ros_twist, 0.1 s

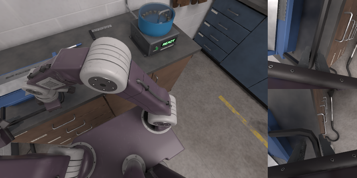R 351 216 90, 25 31 -92, -97 0 -26, 38. L 354 390 87, 61 -1 -80, -80 0 -61, 16. Camera -4 -28 624, 41 -22 -88, -48 -88 0

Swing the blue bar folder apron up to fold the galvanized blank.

right_twist: {linear: {x: 0.020, y: 0.003, z: 0.049}, angular: {x: 0.11, y: 0.04, z: 0.02}}
right_gripper: {position: 0.038}
left_twist: {linear: {x: 0.005, y: 0.010, z: 0.049}, angular: {x: 0.04, y: -0.08, z: 0.08}}
left_gripper: {position: 0.000}
